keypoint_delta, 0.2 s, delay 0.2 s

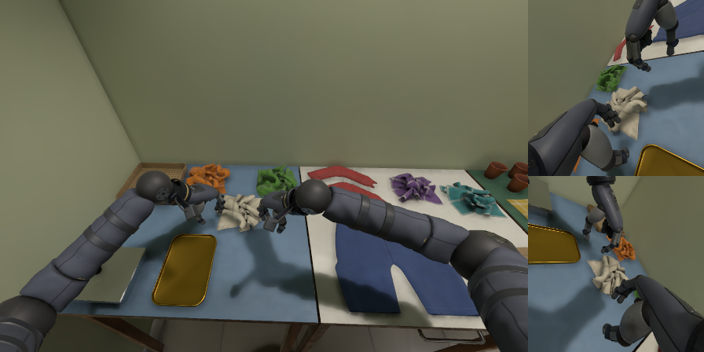R 25 532 366, 0 100 0, -63 0 77, 45, tips 15 17 124, 24 77 125, 6 77 125, -10 40 66, -22 39 59. L -164 541 403, 0 100 0, -65 0 -76, 45, tips 15 -17 124, 24 -76 125, 6 -77 125, -10 -41 66, -21 -39 59. Base. Head 0 43. Camera 634, 0 68 73, 100 0 0

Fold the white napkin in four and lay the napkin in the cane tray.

R500500500503500496497500503t500500501i500500500m500500500r500500500l500500500 L506513504510501511494500492t500492500i499507500m500507499r500500499l500500499 B500500500
